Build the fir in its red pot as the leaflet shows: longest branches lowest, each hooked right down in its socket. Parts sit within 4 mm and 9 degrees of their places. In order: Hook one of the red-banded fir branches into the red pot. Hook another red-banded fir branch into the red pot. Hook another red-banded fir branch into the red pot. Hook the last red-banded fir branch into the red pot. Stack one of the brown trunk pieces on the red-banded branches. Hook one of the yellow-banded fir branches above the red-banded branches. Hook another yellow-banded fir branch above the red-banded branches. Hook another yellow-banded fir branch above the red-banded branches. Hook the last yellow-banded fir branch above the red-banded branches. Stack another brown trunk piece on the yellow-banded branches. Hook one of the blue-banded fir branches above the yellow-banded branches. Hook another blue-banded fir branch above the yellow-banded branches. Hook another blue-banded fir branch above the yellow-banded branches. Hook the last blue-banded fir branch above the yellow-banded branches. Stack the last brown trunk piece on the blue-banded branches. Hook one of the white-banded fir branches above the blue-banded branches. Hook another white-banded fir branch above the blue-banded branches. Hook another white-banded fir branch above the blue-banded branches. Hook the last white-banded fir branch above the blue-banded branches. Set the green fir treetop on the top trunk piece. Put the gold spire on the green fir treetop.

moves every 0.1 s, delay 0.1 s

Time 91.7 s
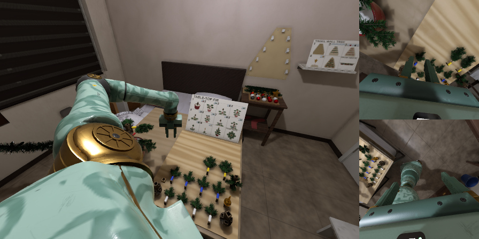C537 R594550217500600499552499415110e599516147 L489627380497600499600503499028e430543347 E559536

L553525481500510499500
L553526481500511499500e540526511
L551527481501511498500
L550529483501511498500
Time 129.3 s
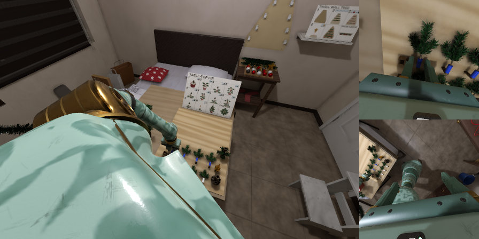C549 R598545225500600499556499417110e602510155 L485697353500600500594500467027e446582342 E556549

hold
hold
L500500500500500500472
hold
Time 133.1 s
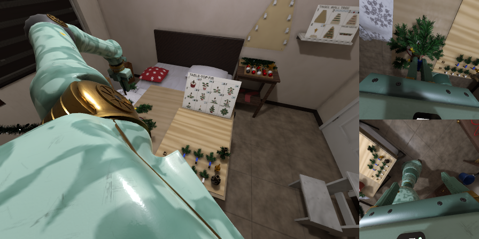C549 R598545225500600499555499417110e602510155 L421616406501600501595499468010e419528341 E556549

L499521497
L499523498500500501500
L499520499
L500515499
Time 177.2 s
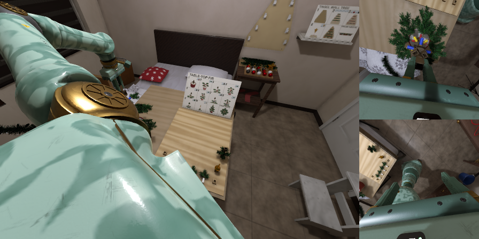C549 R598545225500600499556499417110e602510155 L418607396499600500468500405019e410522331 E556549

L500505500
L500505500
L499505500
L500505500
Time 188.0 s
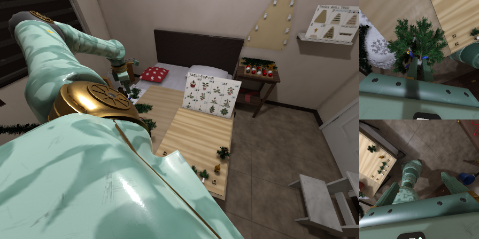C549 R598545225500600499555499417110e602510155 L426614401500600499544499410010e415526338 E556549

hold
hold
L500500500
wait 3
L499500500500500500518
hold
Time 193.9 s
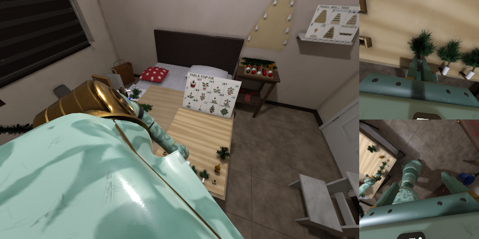C549 R598545225500600499556499417110e602510155 L498699321500600500594500467010e452590337 E556549

L499482501
L497468504
L494456506
L489447510
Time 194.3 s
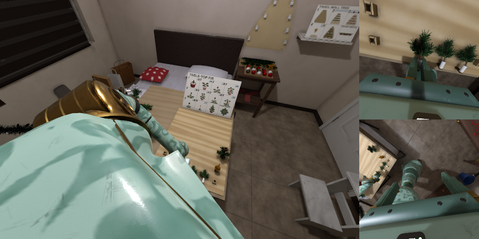C549 R598545225500600499556499417110e602510155 L497689322500600500594500467010e449586340 E556549

L485443515
L481443519
L478445521
L477447524
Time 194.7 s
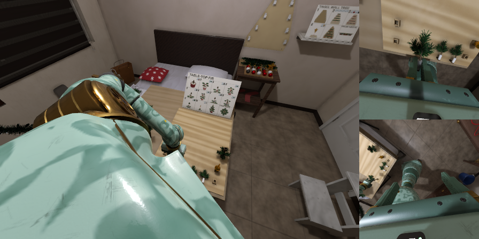C549 R598545225500600499556499417110e602510155 L490665328500600500594500467010e438568347 E556549

L475448526
L473449527
L473450528
L472452529500498500500e475445481
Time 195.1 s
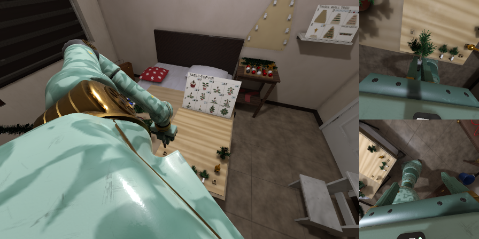C549 R598545225500600499555499417110e602510155 L480642339500600500594500467010e427543347 E556549

L471453531500495500500
L469454532500491500500
L468455533500488500500
L468456534501487500500
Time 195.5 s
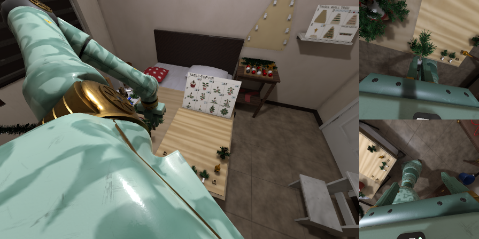C549 R598545225500600499555499417110e602510155 L467622352500600500597500476010e418520338 E556549

L467457535501486501500e489471473
L466459536500486501500e490479476
L465461537500486500500e492484480
L464462538500486500500e495488485
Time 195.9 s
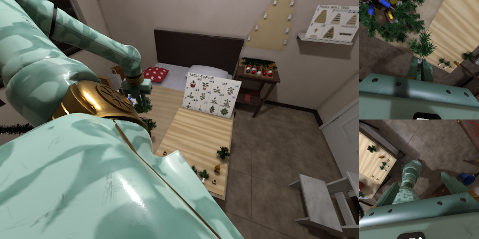C549 R598545225500600499555499417110e602510155 L453604366500600500600500496010e412507326 E556549

L463464538501486501500e498492491
L462466539501487501500
L461470540501487500500
L459475542501486500500
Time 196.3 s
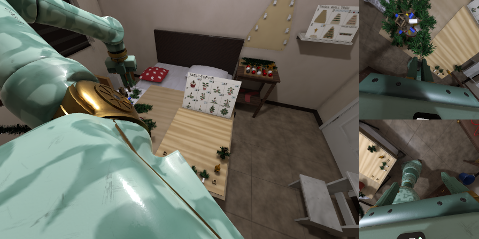C549 R598545225500600500556499417110e602510155 L437589383500600501599500516010e411503322 E556549

L458483542501486501500
L460497541501487501500
L464511537501488501500
L474526527501490501500
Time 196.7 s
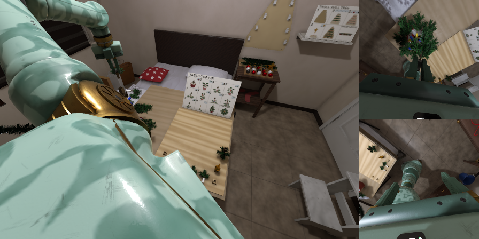C549 R598545225500600500556499417110e602510155 L420584400500600501594500535010e414508329 E556549

L484534516501492502500
L493530507
L497520501501498501500
L499510499
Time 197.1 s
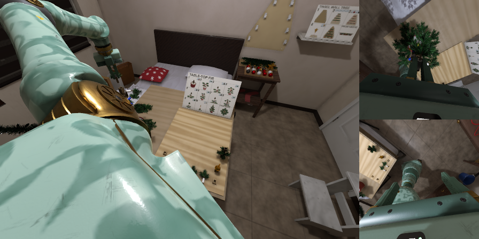C549 R598545225500600499556499417110e602510154 L414596406499600502590500544010e416518336 E556549

L500504499500500500500
hold
hold
L502507499499501502500
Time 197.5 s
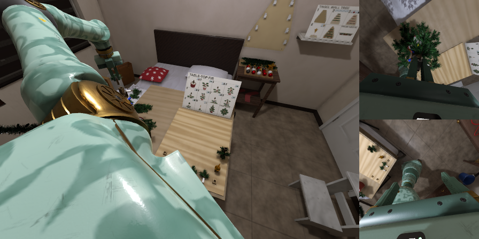C549 R598545225500600499555499417110e602510155 L413598406499600502590500544010e416519336 E556549

L504514498498501503500
L504521498497501503500
L503524498498501502500
L501521499499501501500
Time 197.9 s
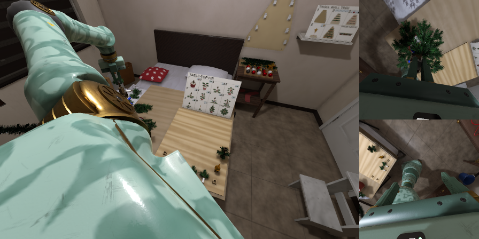C549 R598545225500600499556499417110e602510155 L415605405495600498590505543010e418522339 E556549

L500515499
L499511499
L499511499
L500510500
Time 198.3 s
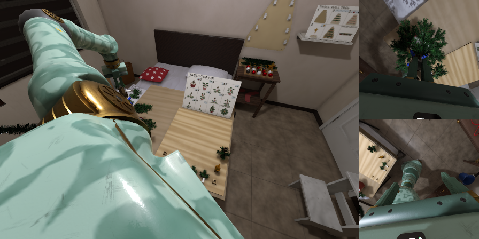C549 R598545225500600499555499417110e602510155 L415611405495600498590505542010e419526341 E556549

L500508500
L499504500
hold
L500501499
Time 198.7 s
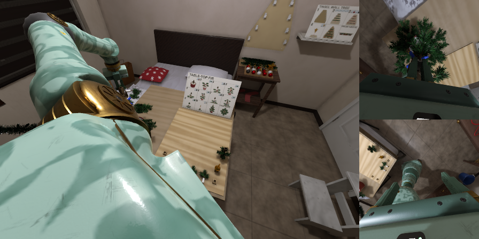C549 R598545225500600499555499417110e602510155 L414614405495600498590505542010e419527341 E556549

hold
hold
L500500500
hold
hold
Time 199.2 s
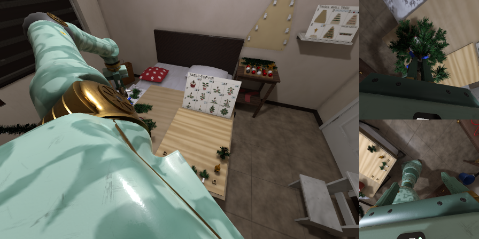C549 R598545225500600499556499417110e602510155 L415614405495600498590505542010e419527341 E556549

hold
hold
L500500500500500500518
hold
hold
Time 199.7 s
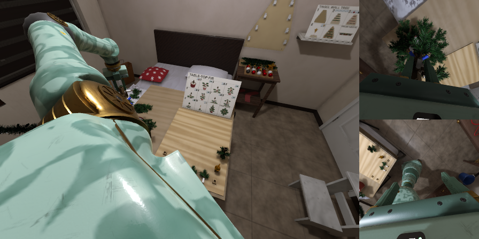C549 R598545225500600499556499417110e602510155 L415614405495600498591505542028e419527341 E556549

hold
hold
L500499499
L500495499
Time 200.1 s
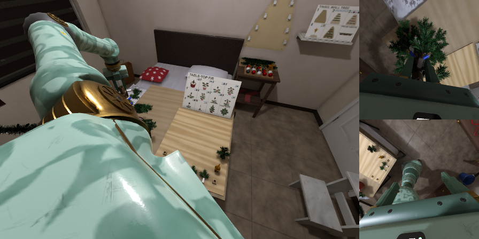C549 R598545225500600499556499417110e602510155 L415614405495600498591505542028e419527341 E556549

L500489500
L502478499
L504467497
L511465489500501500500
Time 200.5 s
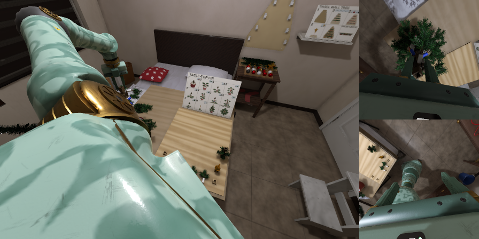C549 R598545225500600499556499417110e602510154 L415607405495600498590505542028e419525340 E556549

L523472478500503500500
L534486468499505499500
L542503461499507499500
L545517458499509499500
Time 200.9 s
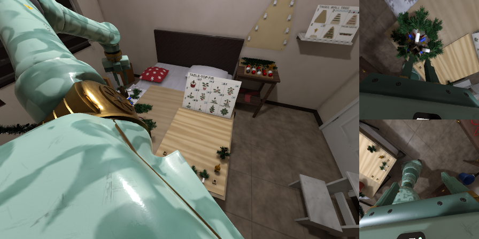C549 R598545225500600499555499417110e602510155 L426598395495600499593505537028e416513333 E556549

L545525458499510499500
L544530459499510499500
L543534460499509498500e504508509
L541535461499509498500e505515513
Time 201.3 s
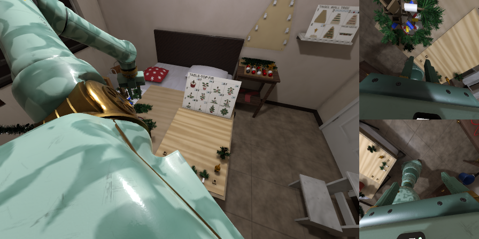C549 R598545225500600499555499417110e602510155 L445610378495600499597505524028e417508332 E556549

L541536462499510498500
L540537463499510499500
L540538463500509499500
L539539464500509499500
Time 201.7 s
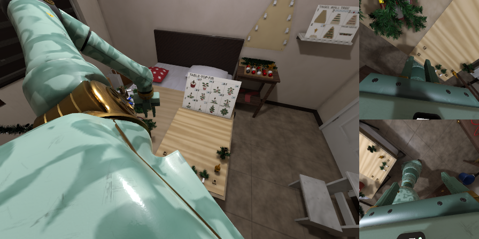C549 R598545225500600499556499417110e602510155 L463626362496600499599504510028e420517339 E556549

L538539464500510499500
L537539465500510499500
L537540465500510499500
L537541466500509499500
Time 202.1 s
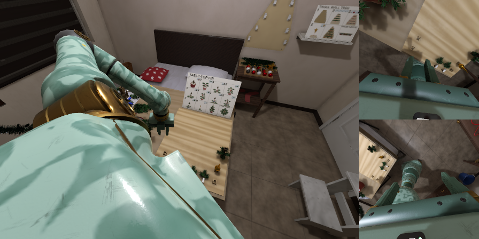C549 R598545225500600499556499417110e602510155 L479643347497600499600503495028e426537347 E556549

L537542466500509499500
L536542467500510498500
L536542467501510498500e530556492
L535543467501509499500
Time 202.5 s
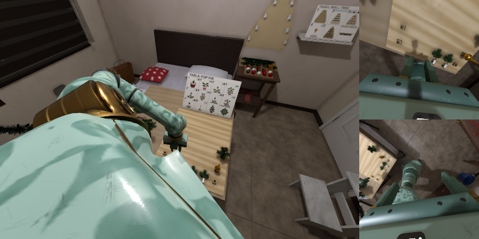C549 R598545225500600499556499417110e602510155 L495662333499600499598501481028e436564347 E556549

L535543468501509499500
L532542470500509499500
L528538474500507499500
L520530481500504499500
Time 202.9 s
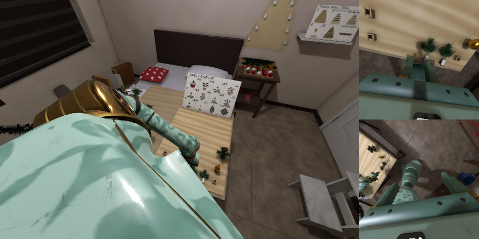C549 R598545225500600499555499417110e602510155 L510681319499600500595501468028e450586340 E556549

L512520488
L505511494
L501505498
L500501500
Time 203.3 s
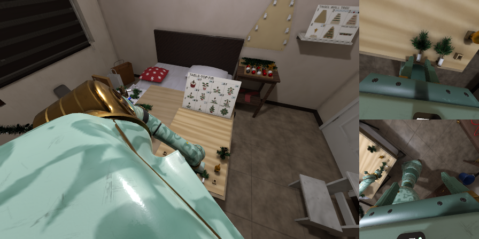C549 R598545225500600499556499417110e602510155 L515688315500600500594500466028e457594335 E556549

hold
L500499500
L500503500
L500509499
L500514499500499500500
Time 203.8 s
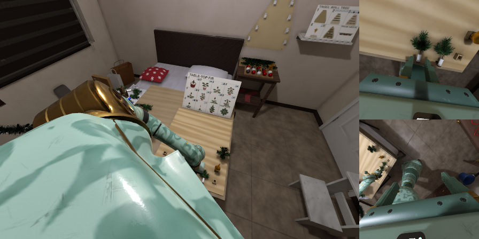C549 R598545225500600499556499417110e602510155 L515689315500600500594500466028e457595334 E556549

L500517500
L500516500
L500513500
L500509500
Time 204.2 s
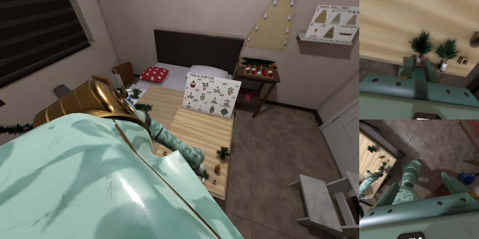C549 R598545225500600499555499417110e602510155 L515696315500600500594500467028e459598331 E556549

hold
hold
hold
L499500500500500500472
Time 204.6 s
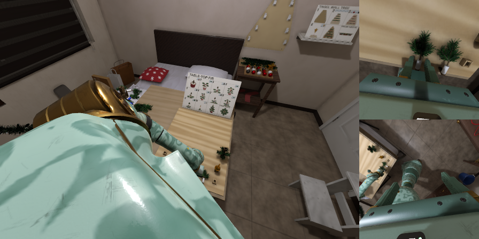C549 R598545225500600499556499417110e602510155 L515698315500600500594500467028e460599330 E556549

hold
hold
hold
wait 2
L500492500
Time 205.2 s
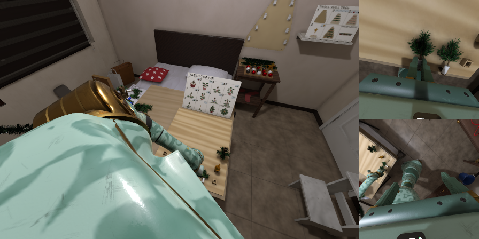C549 R598545225500600499556499417110e602510155 L515698315500600500594500467010e460599330 E556549

L498484501
L492473507500503500500
L483464513500507500500e480473523
L475458520500513500500e475463528
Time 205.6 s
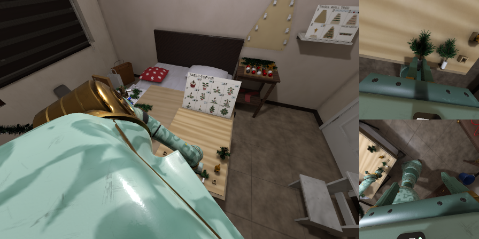C549 R598545225500600499556499417110e602510155 L512690317500600500593500464010e457595334 E556549

L469457524500520500500
L466457527500526500500
L465458528500529501500
L464459528500531501500
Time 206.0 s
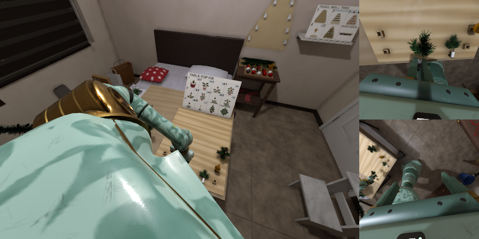C549 R598545225500600499556499417110e602510155 L499671327501600501578500437010e444578344 E556549

L463459529499531500500
L463460529499531500500
L463460530500531500500
L463461530500531500500
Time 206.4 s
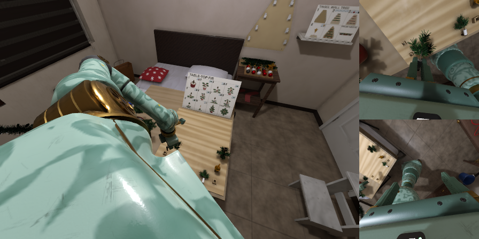C549 R598545225500600499555499417110e602510155 L484654339500600500542500409010e432554348 E556549

L463461530500531500500
L462461531500531500500
L462462531500531500500
L462462531500531500500e486456479
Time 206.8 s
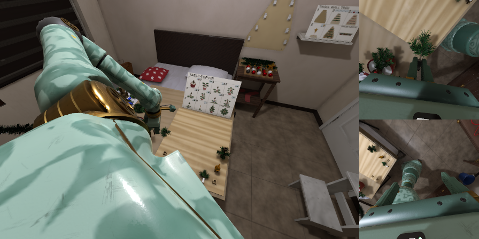C549 R598545225500600499555499417110e602510155 L468637352499600499497499400010e423530344 E556549

L462463532500531500500
L462463532500531500500
L462463531500532500500
L461464531500532500500
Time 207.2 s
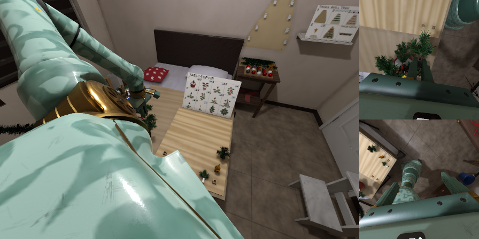C549 R598545225500600499556499417110e602510155 L451621365499600499454499411010e417513335 E556549

L461465531500531500500
L462466531500530500500
L463467530500529500500
L467473527500523500500
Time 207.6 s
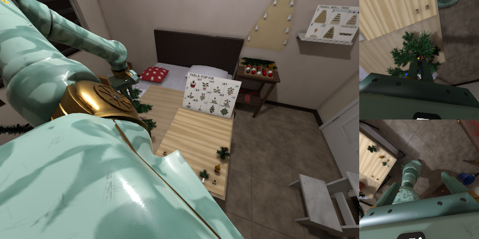C549 R598545225500600499556499417110e602510155 L435605378499600499420498440010e411509326 E556549

L472478522500515501500
L480487516501508501500
L488494510
L494498505500501500500
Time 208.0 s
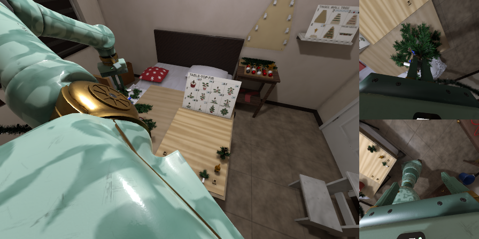C549 R598545225500600499555499417110e602510155 L424598387498600499410498457010e409511324 E556549

hold
hold
hold
hold
L500506503497500501500
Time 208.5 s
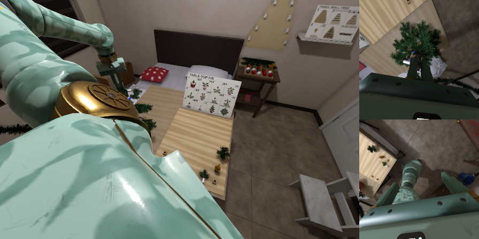C549 R598545225500600499555499417110e602510155 L423597388498600499409498458010e409512325 E556549

L499513506495500503500
L499520507494500503500
L498523506494500503500
L499520502
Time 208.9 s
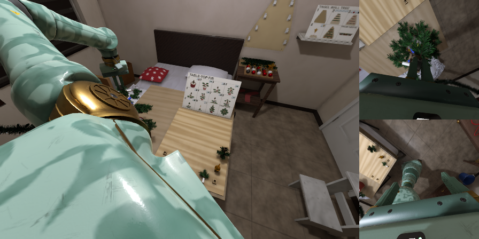C549 R598545225500600499556499417110e602510155 L423602390496600493409493458010e411516330 E556549

L499515499
L499511498
L499511498
L499510499
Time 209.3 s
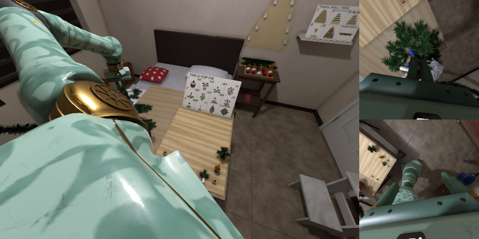C549 R598545225500600499555499417110e602510155 L423610390494599490410490458010e413520334 E556549

L500508500
L500505500
hold
hold
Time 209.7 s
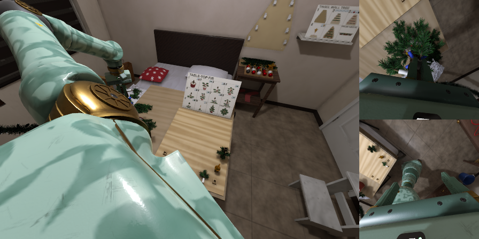C549 R598545225500600499555499417110e602510155 L422613390494599490410490458010e413521335 E556549

hold
L500501500499500500518
hold
L500500500
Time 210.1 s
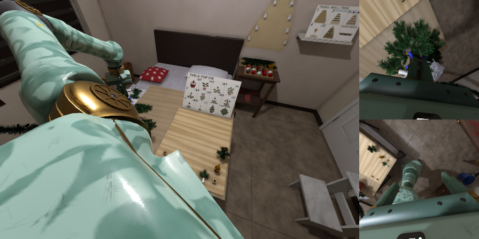C549 R598545225500600499556499417110e602510155 L422613390494599490410490458019e414522335 E556549

hold
hold
hold
L499498500
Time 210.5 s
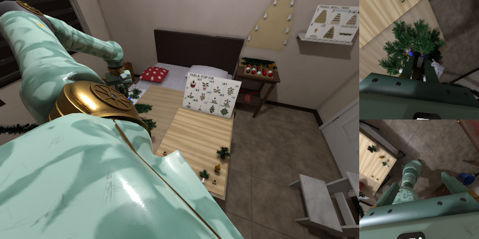C549 R598545225500600499555499417110e602510155 L422613390494599489410490458028e414522335 E556549

L500492500
L501485501
L502475500500499500500
L505467497500498500500
